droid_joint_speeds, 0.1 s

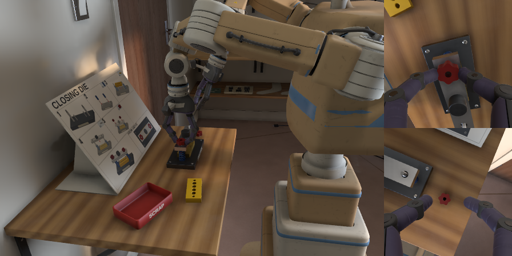R joints 121 26 -119 125 -57 -13 -105, 416 -159 907, 41 16 -90, 36 -93 0, 40, tips 0 -28 146, 0 29 146. L joints 107 -8 -113 69 -71 23 -24, 430 49 867, 0 0 -100, 98 -19 0, 22, tips 0 20 145, 0 -19 145. Torso joints 438. Base. Camera 211 862 1301, 20 -88 -43, -98 -20 -4

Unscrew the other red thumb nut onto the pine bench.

[0.10, -0.07, 0.01, 0.16, -0.09, -0.17, 0.23, 0.68, 0.000, 0.000, 0.000, 0.000, 0.000, 0.000, 0.12, 0.00, -0.13, 0.09, 0.15, 0.13, 2.39, 0.94, 0.000, 0.000, 0.000, 0.000, 0.000, 0.000, -0.015, 0.000, 0.000, 0.00]
